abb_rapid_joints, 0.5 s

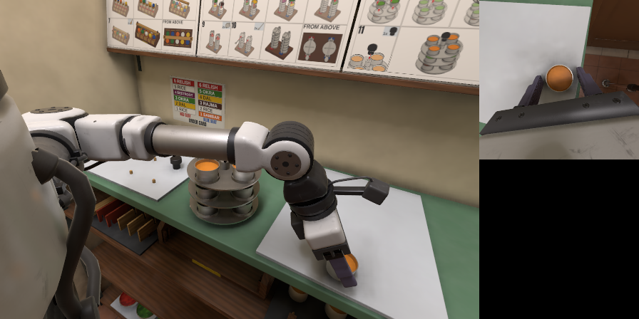R joints -62 83 91 139 99 63 -8, 593 -155 41, 18 -50 -85, -94 -33 0, 66. Torso joints 627. Camera 274 -114 364, 78 40 -48, 48 -88 5
MoveAbsJ [-61.9,83.4,90.7,139.3,99.1,62.9,-7.6], vmax, fine, tool0;
g_MoveTo 65.7;
Set_torso [626.7];

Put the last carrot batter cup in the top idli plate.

MoveAbsJ [-61.9,83.4,90.6,139.3,99.0,62.9,-7.6], vmax, fine, tool0;
g_MoveTo 39.7;
